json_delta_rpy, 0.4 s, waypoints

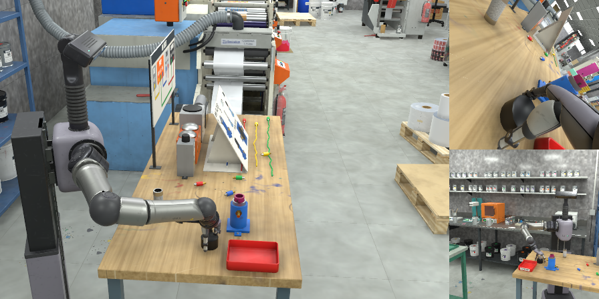R 428 -300 19, 0 0 -100, 51 86 0, 79, tips 13 -7 104, 20 85 106, 5 85 106, -9 34 53. Base. Camera 82 -1622 945, 26 88 -40, 96 -27 2

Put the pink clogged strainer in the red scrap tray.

{"arm": {"position": {"x": -0.1, "y": 0.3, "z": 3.6}, "thumb": {"thumb_x": 0.0, "thumb_y": 0.6, "thumb_z": 0.4}, "index": {"index_x": -0.1, "index_y": -0.2, "index_z": 0.2}, "middle": {"middle_x": -0.1, "middle_y": 0.4, "middle_z": 0.0}, "ring": {"ring_x": 0.0, "ring_y": -0.7, "ring_z": 2.0}}, "base": {"forward": 0.0, "left": 0.1, "turn_left": 0.0}}
